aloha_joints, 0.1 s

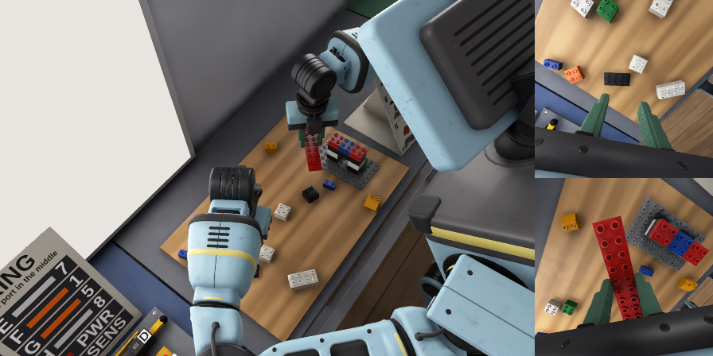R joints 115 17 -80 90 83 -98 120, 522 -37 875, 1 0 -100, -74 -67 -1, 31. L joints 120 54 -86 112 -89 93 -9, 480 262 882, -1 0 -100, -92 -40 1, 41. Torso joints 346. Base. Camera 154 535 1741, 37 -41 -83, -79 -61 -6
[2.095, 0.951, -1.504, 1.956, -1.553, 1.626, -0.157, 0.37, 1.999, 0.292, -1.396, 1.572, 1.453, -1.706, 2.097, 0.28, 0.346, 0.000, 0.000, 0.000]

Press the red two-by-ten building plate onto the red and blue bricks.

[2.095, 0.950, -1.504, 1.956, -1.553, 1.627, -0.156, 0.37, 2.046, 0.352, -1.371, 1.668, 1.523, -1.746, 1.982, 0.00, 0.346, 0.000, 0.000, 0.000]
